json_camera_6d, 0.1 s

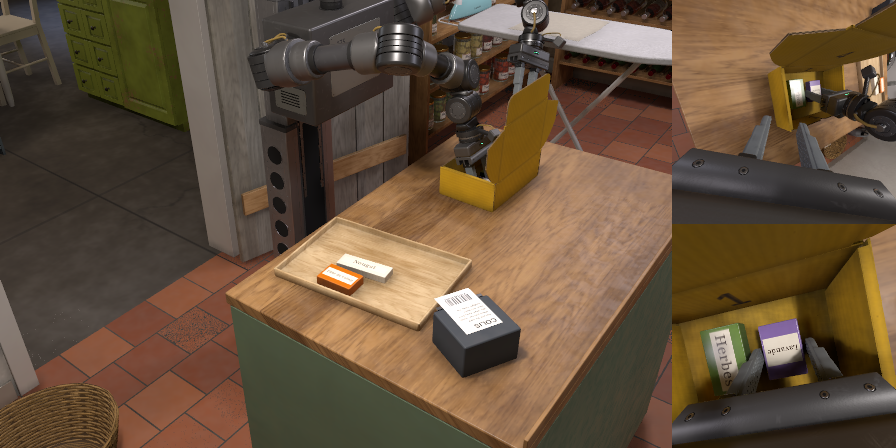R 380 -105 1799, 30 90 32, -65 43 -63, 61. L 505 -353 1872, -16 99 -1, -83 -14 -53, 36. Base. Camera 920, -4 -84 -54
{"right": {"position": [0.380, -0.105, 1.799], "rotation": [0.701, 0.018, -0.713, -0.648, 0.433, -0.627], "gripper": 0.061}, "left": {"position": [0.505, -0.353, 1.872], "rotation": [0.529, 0.078, -0.845, -0.834, -0.136, -0.535], "gripper": 0.036}, "base": [0.000, 0.000, 0.000]}

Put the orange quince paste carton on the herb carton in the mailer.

{"right": {"position": [0.379, -0.108, 1.797], "rotation": [0.701, 0.019, -0.713, -0.648, 0.433, -0.627], "gripper": 0.061}, "left": {"position": [0.504, -0.353, 1.872], "rotation": [0.529, 0.078, -0.845, -0.834, -0.136, -0.535], "gripper": 0.036}, "base": [0.000, 0.000, 0.000]}
